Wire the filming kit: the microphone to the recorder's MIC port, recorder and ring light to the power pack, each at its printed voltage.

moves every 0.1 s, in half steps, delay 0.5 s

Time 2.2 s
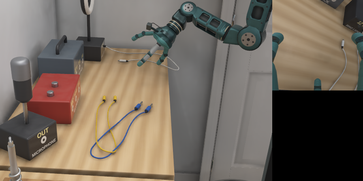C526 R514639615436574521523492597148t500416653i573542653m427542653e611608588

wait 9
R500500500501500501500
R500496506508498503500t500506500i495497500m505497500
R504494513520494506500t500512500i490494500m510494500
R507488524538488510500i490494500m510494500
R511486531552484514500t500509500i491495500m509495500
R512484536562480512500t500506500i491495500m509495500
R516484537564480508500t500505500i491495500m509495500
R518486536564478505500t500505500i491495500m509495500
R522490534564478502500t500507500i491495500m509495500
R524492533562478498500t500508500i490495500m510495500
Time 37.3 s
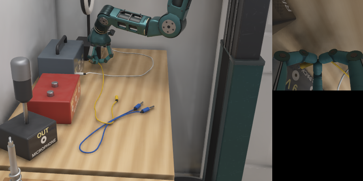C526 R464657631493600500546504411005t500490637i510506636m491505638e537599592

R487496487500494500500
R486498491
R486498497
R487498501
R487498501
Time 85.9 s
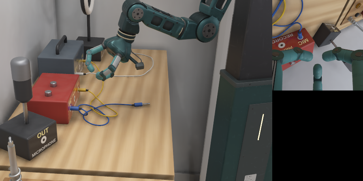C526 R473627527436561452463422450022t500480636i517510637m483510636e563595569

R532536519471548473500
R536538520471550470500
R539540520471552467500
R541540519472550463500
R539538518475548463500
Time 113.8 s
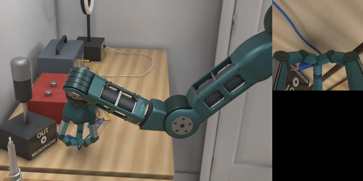C526 R464656475493600503503503400001t500491636i506503635m491505637e531619459

R493498484
R489498477
R485498473500498500500
R482498473
R483498474499498501500
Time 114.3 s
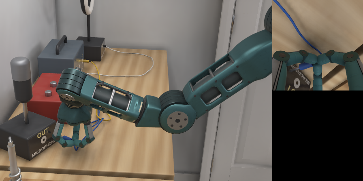C526 R462657475494600504503504400001t500491636i506503635m491505637e530618458

R485498481
R487500493
R487500501
R489500505
R487500507
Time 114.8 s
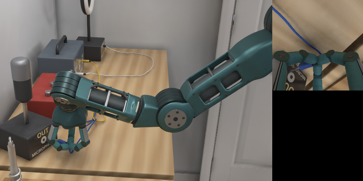C526 R459656470494600504504504400001t500491636i506503635m491505637e527615456

R487500507
R486498508
R484498510
R483498511
R481500512
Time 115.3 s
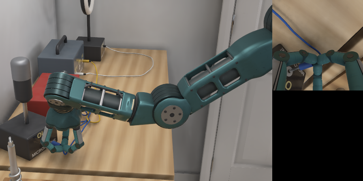C526 R456656468493600503504503400001t500491636i506503635m491505637e524611455

R477500514
R476498515
R474496517
R476498515
hold
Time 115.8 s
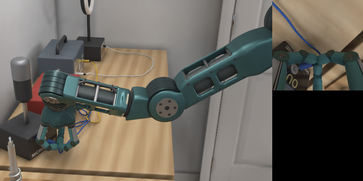C526 R452656470494600503504503400001t500491636i506503635m491505637e522607456

hold
hold
R489498508t500507495i491495493m511494491
R491498506t500500498i499499497m504498495
R497498503t500492500i508504500m496502498
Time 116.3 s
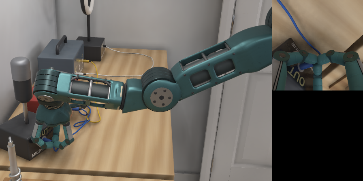C526 R449656472494600503504503400001t500491636i506503635m491505637e518601457

R501496501500500500500t500490501i511506501m493504500
R503494500t500490502i512507502m492505501
R507494496t500493502i507504502m493504502
R513488493t500498500m496502500
R517480492501500501500t500499500i501501500
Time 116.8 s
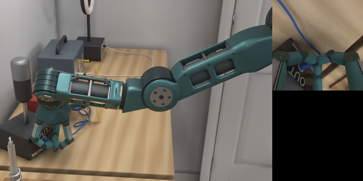C526 R449656472494600503504503400002t500490635i506504635m490506636e519602457

R524468490501500507500t500494500i506503500m495503500
R531460489501500513500t500489501i510506500m490506500
R543454492501500518500t500489500
R550450494501500524500
R557448495502500528500
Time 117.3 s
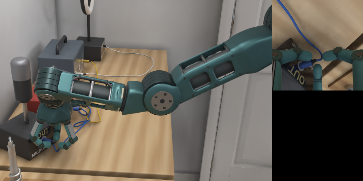C526 R450654471494600503504503400024t500479637i517510637m482510637e520604457

R559446498502500531500
R562446501502500537500
R561450500502500537500
R547462499502500531500t500501500
R528476500501500521500
